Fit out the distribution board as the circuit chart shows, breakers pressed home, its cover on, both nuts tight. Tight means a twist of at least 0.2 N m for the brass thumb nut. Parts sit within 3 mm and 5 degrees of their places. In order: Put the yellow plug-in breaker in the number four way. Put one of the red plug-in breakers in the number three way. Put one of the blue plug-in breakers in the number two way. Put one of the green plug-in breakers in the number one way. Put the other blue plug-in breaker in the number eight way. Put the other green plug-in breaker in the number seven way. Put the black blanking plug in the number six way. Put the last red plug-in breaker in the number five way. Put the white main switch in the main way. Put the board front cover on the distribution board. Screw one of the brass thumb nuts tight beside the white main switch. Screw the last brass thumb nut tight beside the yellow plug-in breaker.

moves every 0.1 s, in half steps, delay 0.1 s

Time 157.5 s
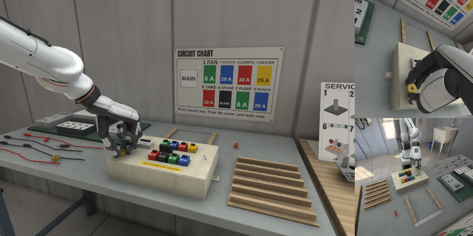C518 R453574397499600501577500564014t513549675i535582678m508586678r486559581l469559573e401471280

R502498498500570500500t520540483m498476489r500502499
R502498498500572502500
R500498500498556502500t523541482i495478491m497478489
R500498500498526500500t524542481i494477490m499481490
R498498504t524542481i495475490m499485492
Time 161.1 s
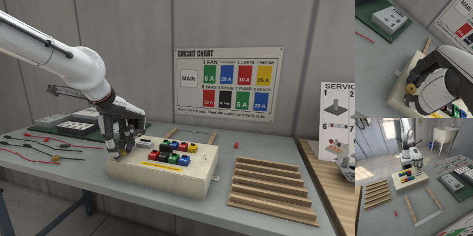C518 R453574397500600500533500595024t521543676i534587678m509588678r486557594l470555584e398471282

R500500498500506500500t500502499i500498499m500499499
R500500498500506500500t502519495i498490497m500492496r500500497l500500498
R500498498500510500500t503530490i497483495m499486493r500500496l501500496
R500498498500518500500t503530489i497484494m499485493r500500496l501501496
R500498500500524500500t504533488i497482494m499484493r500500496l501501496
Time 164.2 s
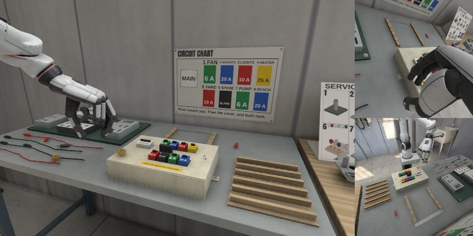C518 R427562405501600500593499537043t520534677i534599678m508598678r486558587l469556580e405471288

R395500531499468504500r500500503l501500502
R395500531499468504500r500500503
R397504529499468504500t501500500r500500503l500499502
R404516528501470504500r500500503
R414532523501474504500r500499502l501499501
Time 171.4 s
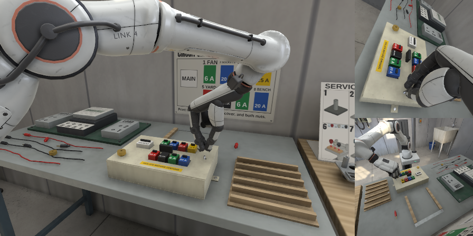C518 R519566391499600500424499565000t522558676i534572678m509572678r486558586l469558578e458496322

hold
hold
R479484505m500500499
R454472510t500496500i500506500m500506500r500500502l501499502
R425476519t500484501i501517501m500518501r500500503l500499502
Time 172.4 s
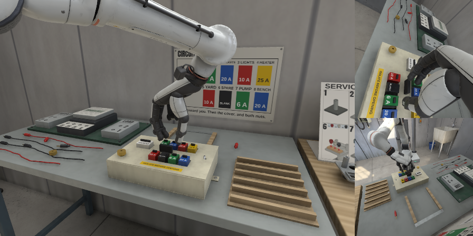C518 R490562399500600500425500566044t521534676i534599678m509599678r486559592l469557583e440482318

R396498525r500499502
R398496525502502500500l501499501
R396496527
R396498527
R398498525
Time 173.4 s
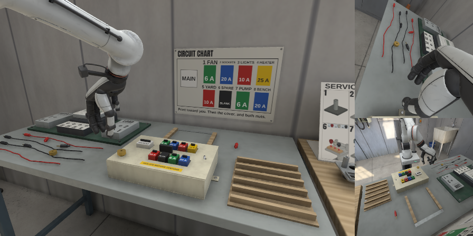C518 R433562414501600499426501567045t521533676i534600678m509599678r486557594l470555584e414473308

R400496526504502502500
R398498527
R398498527
R400496526
R400496526502502502500
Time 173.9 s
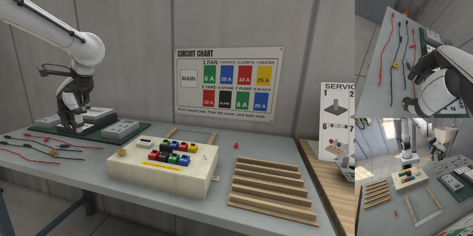C518 R404562421501600499427501568045t521533676i534600678m509599678r486557594l470555584e408472306

R398498527
R404510526
R416526524
R439550516
R469566508504502502500
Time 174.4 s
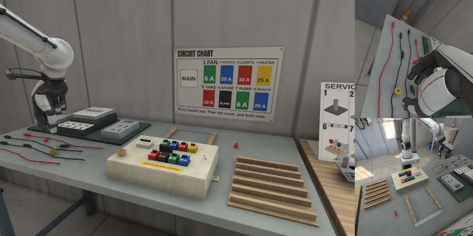C518 R379567428501600498427502569045t521533676i534600678m509599678r486557594l470555584e405472310

R488566502
R498554502
R502532500
hold
hold
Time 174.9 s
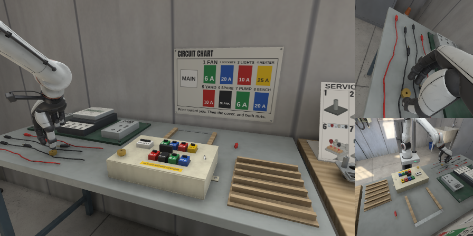C518 R376580429500600499428500569045t521533676i534600678m509599678r486557594l470555584e404474315

hold
hold
R502498498
hold
R502498496
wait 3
R504520502500498500500t500504500i500495500m500496500
R505540505
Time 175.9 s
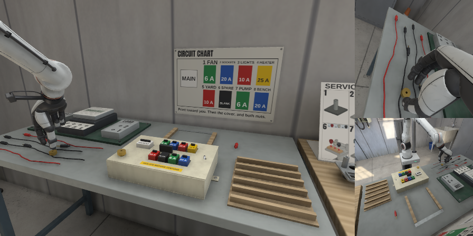C518 R376580429500600500428500569045t521533676i534600678m509599678r486557594l470555584e404474315

R504544502t500504500i500495500m500496500
R502532500t500504500i500495500m500496500
R502520498i500495500m500496500
R500510498t500503500i500494500m500496500
Rt500504500i500494500m500495500
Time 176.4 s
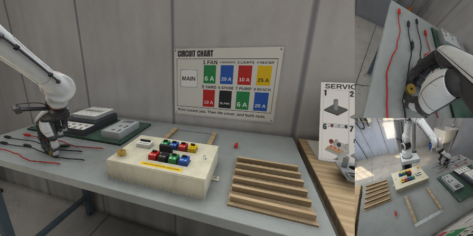C518 R377589430500600500427500569032t522539676i534592678m509593678r486557594l470555584e405475320

Ri500494500
Rt500505500i499494500m500495500
Rt500505500i499494500m500495500
R502506496t500505500i500493499m500495500
Rt500502500i500497499m499500500
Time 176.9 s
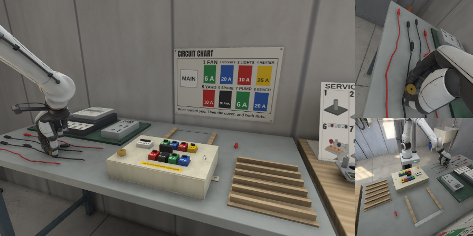C518 R377589430500600500427500569022t522542677i534585679m509586678r486557594l470555584e404475320

R502504496t500507498i499496498m499498499r500500499l500500499
Rt500512496i498493497m500495497r500500496l501500496
R502502496t501516495i498490497m500493497
R502496498r500500496l501501496
R502474498r500500496l501501496
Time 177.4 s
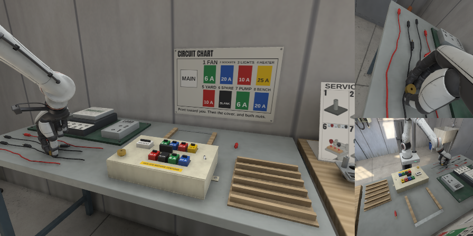C518 R377589430500600500427500569019t521544676i534584678m509584677r486557591l470555581e405475320

R501446496r500500496
R502422496r500501496l500501497
R504414497r500501496l500501497
R519412494
R538418489r500501496l500501497
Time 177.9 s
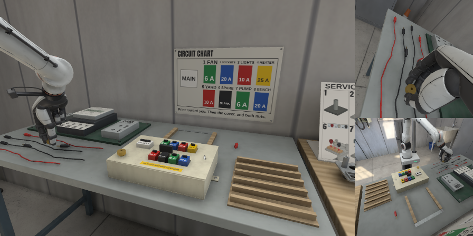C518 R377575430500600500427500569018t521545676i534584679m509584677r486558584l470557576e405473314

R565442480
R586468475
R600486472r499502498l500501499
R603498471498498500500
R603500469
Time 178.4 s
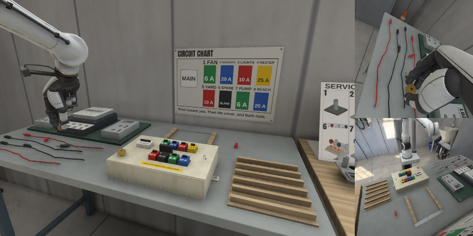C518 R396562425499600501427499569018t521545676i534584679m509584677r486559580l469559573e407472306

R605500469
R605500469
R603502471496498498500
R607502469
R603500471
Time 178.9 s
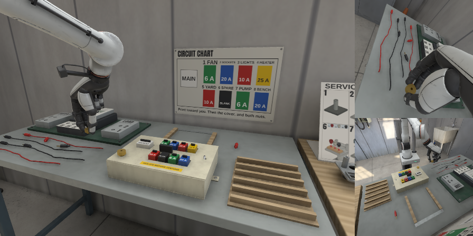C518 R423562417499600501426499568018t521545676i534584679m509584677r486560580l469559572e411472307

R605500469498498498500
R601500470
R605502469
R605502469
R605500471
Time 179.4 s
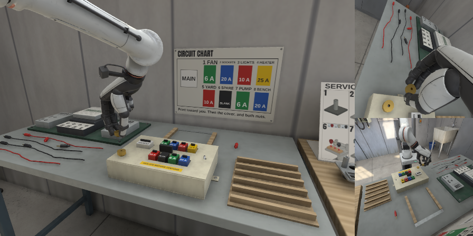C518 R451562409499600501425499567018t521545676i534584679m509584677r486560580l469559572e419474311

R601500470498498498500
R603500471
R603500471
R603500471498498500500
R601502470
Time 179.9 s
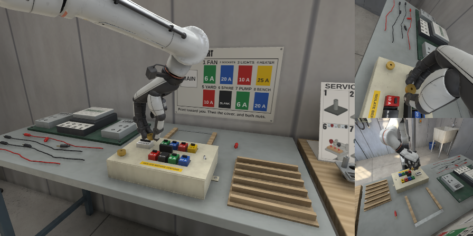C518 R480562402499600501425499566018t521545676i534584679m509584677r486560580l469559572e432479316

R601502470
R599500470
R601500470498498498500
R596502472
R571514479
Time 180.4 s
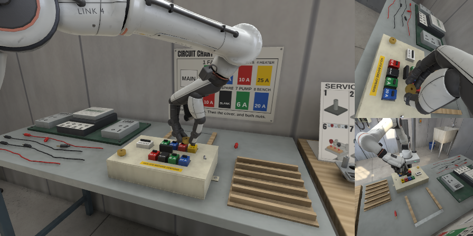C518 R508562394499600501424499565018t521545676i534584679m509584677r486560580l469559572e450489321

R544524485498500498500
R519518494
hold
hold
hold
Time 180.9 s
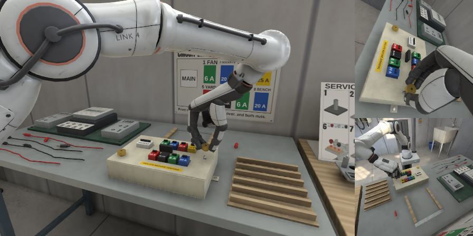C518 R519566391499600500424499565018t521545676i534584679m509584677r486560580l469559572e459496322

Rt502514496r500501499
hold
R496498499
hold
R496498499
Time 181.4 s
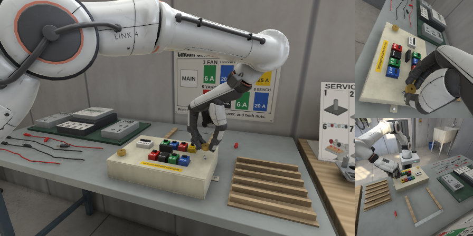C518 R519566391500600500424500565018t521545676i534584679m509584677r486561579l469559572e458496322

hold
hold
hold
R498508498
R496520499
R496520499
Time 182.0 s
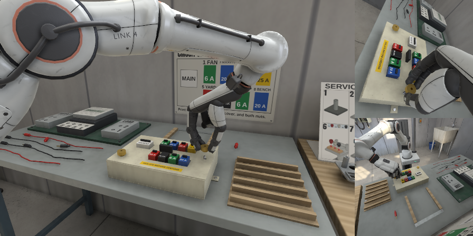C518 R519567391500600500424500565018t522545676i534584679m509584677r486561579l469559572e458496322

R496512499
R498506500i498490496
R498506500
R498508498
R498506498500502498500
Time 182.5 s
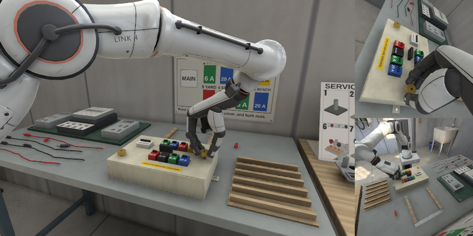C518 R518571391500600500424500565018t521544676i534583678m509584677r486561579l469559572e458496323

R498504498500512498500
R498500500502524500500
R500500500502530500500
R498498500502534498500
R498498500500552498500
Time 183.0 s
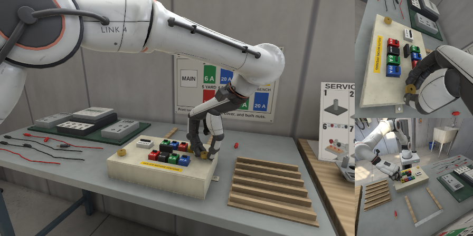C518 R518572391500600500437500578018t521544676i534583678m509583677r486561579l469559572e455492320

R500498500502572498500
R500498500502580498500
R498498500502580496500
R498498500502576496500
R498498500502568496500
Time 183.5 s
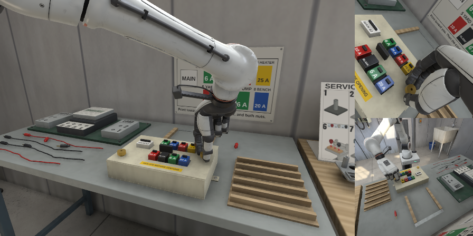C518 R519573391499600499501501600018t521543676i534582678m509583677r486561579l469559572e439480311

R498498500502542496500
hold
hold
hold
R501498496t502508498i499496499m500498499
R501500492t499500500i500499500m500499500
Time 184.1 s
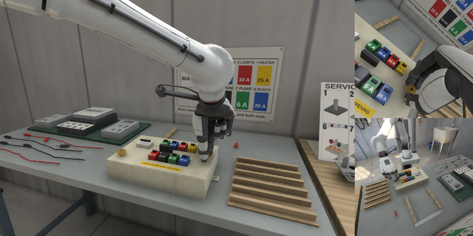C518 R519573391500600500526500596018t521543676i534582678m509583677r486561579l469559572e431476307

R504500488t500499500i500501500m500501500
R504500484t500498500i500501499m500501499
R505502478t500497500i499500499m500501499
R505502476t500496500i499499499m500501499
R505502474t500492500i499505499m500509500r500500504l501498504
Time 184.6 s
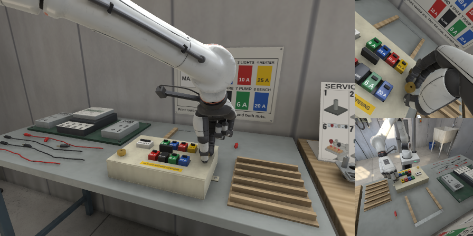C518 R519573389500600501526499597026t521542676i536591679m509588678r486561579l469559572e430476306

R508502473t500488500i498509498m500517500r500498505l500498504
R514502470i497508497m500518500r500497510l501497508
R518502466t500496500i496502497m500508500l500499505
R511500465i496496498m500499500r500500505l501500504
R496500467i497492499r500500503l501500502
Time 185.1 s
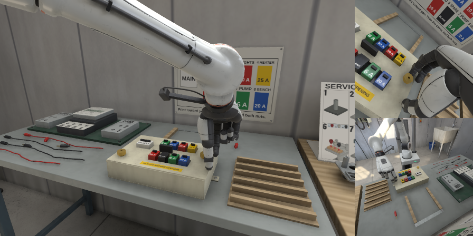C518 R522573383500600501526499597059t521529676i535612677m509607677r486558589l469556580e431476305

R479500471i499488499r500500503l501500502
R468500480i499486499l500500502
R461500493i502484499r500499502l500500502
R455502506i504490500
R458502511l501499501
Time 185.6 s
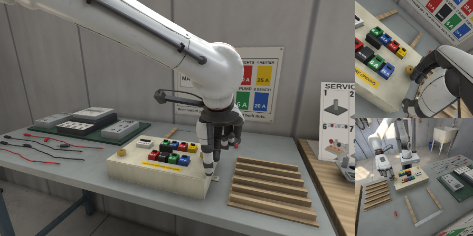C518 R519573377501600501528499596049t521530676i529597675m509603677r486557593l469556583e426474302

R464502512i503504502
R462504515i502505502m502504502
R463506520i501506501m502509503
R472508527m502513504
R484508530m502515505
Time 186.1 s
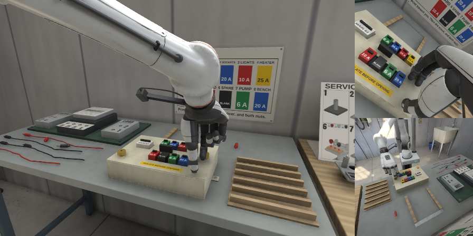C518 R510572380501600501527499596046t521530676i534600678m508593675r486557594l470555584e420472300

R500508528m502517505
R516508520m501516504
R525502511
R530498502m499502500
R531498494m499498500
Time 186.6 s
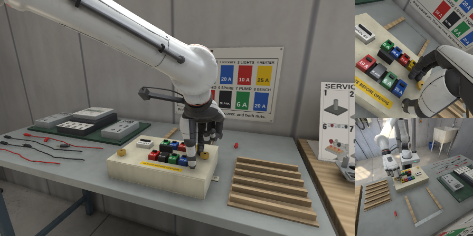C518 R511573386500600500526500597056t521530676i534603678m511612680r486557594l470555584e424473303

R529500492m498495499
R530500490m499493499
R530498488m499493499
R531500482m500495499
R525500475i498492499m500497499
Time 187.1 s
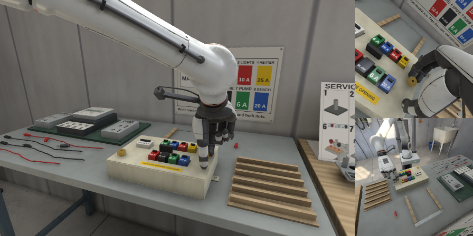C518 R519573385500600500525500597057t521530676i535609678m509606679r486557594l470555584e429475305

R510500469i498489499
R494500467i498486499
R479500471i499484499
R466500482i501483498
R458500497i501491499
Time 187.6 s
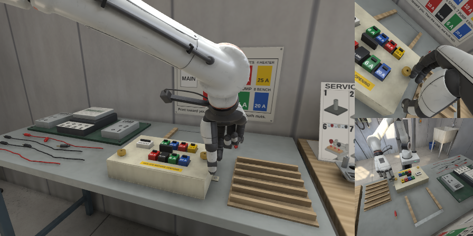C518 R522573378501600501527499596053t521530676i531604678m509604678r486557594l470555584e429475303

R459500507i502498500
R465500510i502504501
R464500512i502506501
R460502515i501507501
R459504521i500506500m502507502
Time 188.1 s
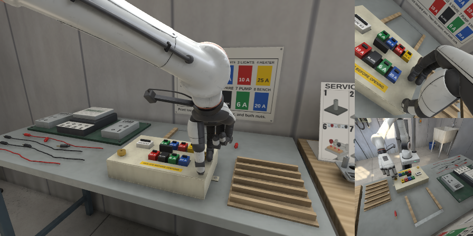C518 R514572378501600501528499596046t521530676i534597677m507597676r486557594l470555584e423473301

R470506526i500504500m503511503
R482506530m502514504
R498506528m502516505
R515504522m501515504
R527502513m500508502
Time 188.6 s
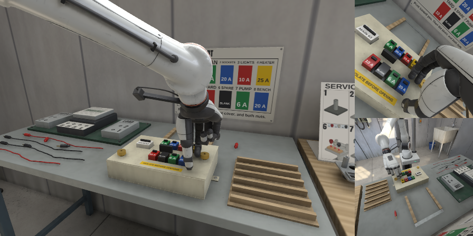C518 R508573384501600500526500597052t521530676i534603678m510604678r486557594l470555584e421473301

R530500502m499503501
R529498494m498499500
R527498491m498496499
R517500494m498493498
Rm499492498
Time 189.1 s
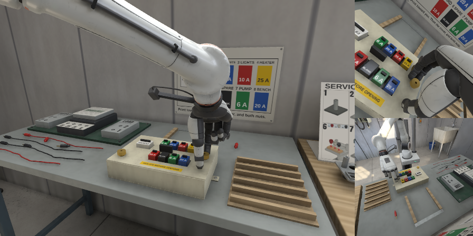C518 R516573385500600500526500597057t521530676i534604678m509612680r486557594l470555584e427474304

R501498496i499498500m500493499
Ri499497500m500493499
Rm500493499
R501498494i498496500m500492498
R511500491i498495500
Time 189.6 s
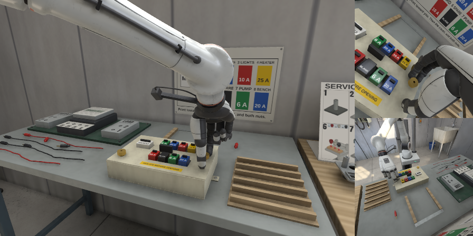C518 R517573385500600500526500597055t521530676i535606678m508607679r486557594l470555584e428475305

R522500487m501492497
R527500481i498492499m501494498
R523500475i498489498m500499500
R510500469i498486498m500503501
R494500467i499484497m500504501
